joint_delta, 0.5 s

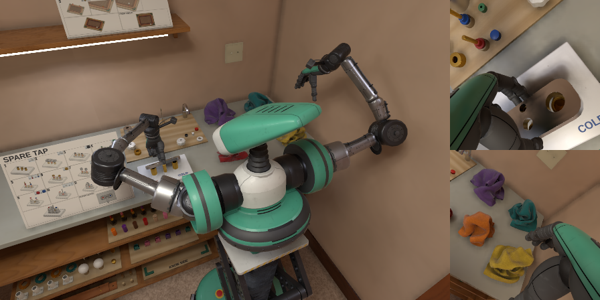R joints 52 108 10 113 113 -97 25, 331 -372 388, 0 0 -100, 100 0 0, 96, tips 15 -12 123, 21 106 124, 4 106 125, -13 107 122, -28 104 102. L joints 128 53 -121 96 105 -78 38, 488 247 83, -57 -2 -82, -82 0 57, 54, tips 15 -12 124, 24 -81 125, 6 -81 125, -9 -40 61, -21 -40 55. Torso joints 212. Base. Camera -440 333 920, 69 -30 -66, -40 -92 0

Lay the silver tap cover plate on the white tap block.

R501500500501500499500500t500500500 L518510511512491494507486t501477497i499511499m499511497r499500497l500500497 B500500500
